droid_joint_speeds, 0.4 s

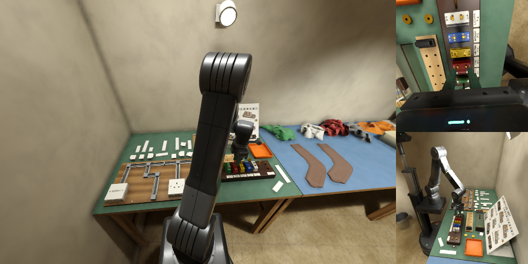R joints 29 33 100 0 48 61, 401 -261 114, -1 0 -100, -100 -2 1, 28. Torso joints 469. Base. Camera -82 -8 704, 79 -6 -61, -7 -100 0

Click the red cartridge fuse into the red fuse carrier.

[0.01, 0.01, 0.01, 0.02, -0.03, -0.03, 0.78, 0.000, 0.000, 0.000, 0.000]
